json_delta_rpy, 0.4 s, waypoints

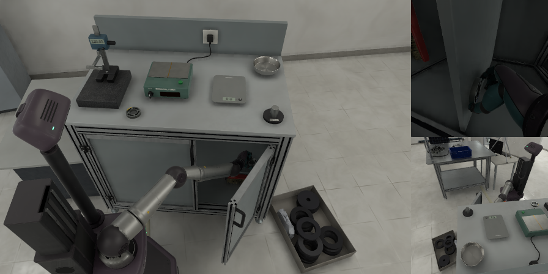R 743 496 12, 80 8 -60, -10 100 0, 45, tips 15 5 124, 15 86 125, 6 44 74, -10 40 66, -22 39 60. Camera 345 -457 1341, 9 66 -74, 99 -13 0

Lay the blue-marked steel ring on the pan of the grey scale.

{"arm": {"position": {"x": 0.1, "y": 0.1, "z": 6.8}, "grip": 0.29, "thumb": {"thumb_x": 0.9, "thumb_y": 22.7, "thumb_z": -1.0}, "index": {"index_x": 1.9, "index_y": -20.2, "index_z": -1.7}, "middle": {"middle_x": 0.0, "middle_y": 0.0, "middle_z": -5.2}, "ring": {"ring_x": 0.1, "ring_y": -0.1, "ring_z": -5.5}, "little": {"little_x": 1.5, "little_y": 1.1, "little_z": -5.1}}}
